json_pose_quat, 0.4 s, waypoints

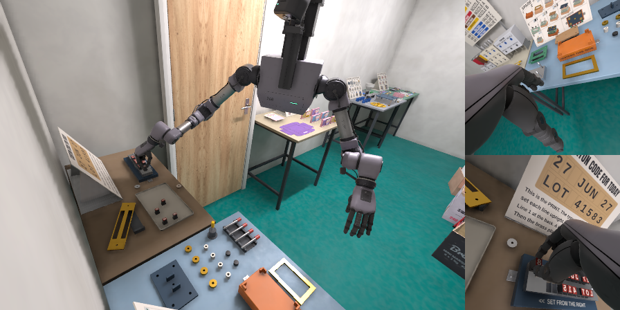R 447 -614 95, 0 -1 -100, 72 -70 1, 3, tips 14 33 124, 21 58 126, 5 44 64, -12 42 57, -27 39 52. L 487 386 198, 0 0 -100, -100 0 0, 96, tips 15 12 123, 26 -105 124, 5 -106 125, -16 -106 122, -40 -102 103. Base. Camera 1214 162 795, -81 -29 -51, -38 92 8
{"right": {"position": [0.447, -0.614, 0.095], "rotation": [0.003, 0.922, 0.388, 0.001], "gripper": 0.003, "thumb": [0.014, 0.033, 0.124], "index": [0.021, 0.058, 0.126], "middle": [0.005, 0.044, 0.064], "ring": [-0.012, 0.042, 0.057], "little": [-0.027, 0.039, 0.052]}, "left": {"position": [0.487, 0.386, 0.198], "rotation": [0.001, 0.707, -0.707, 0.001], "gripper": 0.096, "thumb": [0.015, 0.012, 0.123], "index": [0.026, -0.105, 0.124], "middle": [0.005, -0.106, 0.125], "ring": [-0.016, -0.106, 0.122], "little": [-0.040, -0.102, 0.103]}, "base": [0.000, 0.000, 0.000]}

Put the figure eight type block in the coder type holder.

{"right": {"position": [0.393, -0.663, 0.083], "rotation": [0.001, 0.923, 0.384, 0.005], "gripper": 0.000, "thumb": [0.017, 0.043, 0.121], "index": [0.020, 0.048, 0.123], "middle": [0.005, 0.045, 0.063], "ring": [-0.012, 0.042, 0.056], "little": [-0.027, 0.040, 0.052]}, "left": {"rotation": [0.000, 0.707, -0.707, 0.001]}}
